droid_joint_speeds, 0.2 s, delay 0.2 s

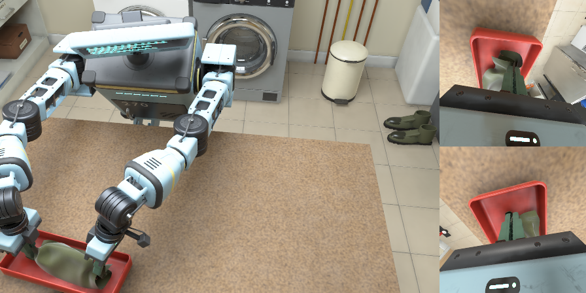R joints 132 10 -100 33 101 -92 -57, 710 -184 36, 0 0 -100, -98 17 0, 4. L joints 130 -3 -88 26 99 -74 -73, 750 23 65, 26 -30 -92, 94 -16 31, 3. Torso joints 278. Base. Camera 1219 375 995, -71 -8 -70, -11 99 1

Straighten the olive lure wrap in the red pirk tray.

[0.01, 0.00, 0.00, -0.01, 0.00, -0.01, 0.00, 0.73, -0.01, 0.04, 0.00, 0.06, -0.01, 0.01, 0.02, 0.74, 0.000, 0.000, 0.000, 0.00]
